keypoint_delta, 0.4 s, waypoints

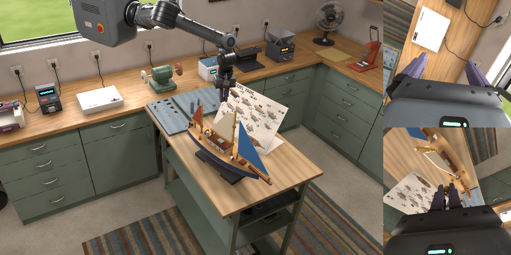R 155 821 1303, -1 100 1, -99 0 -16, 14. L -629 778 2137, -24 94 -25, -66 3 75, 94. Base. Camera 1237, 0 61 79, 100 0 0

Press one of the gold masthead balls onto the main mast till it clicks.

R546483432489500495515501499 L500500500500500500500500500 B500500500
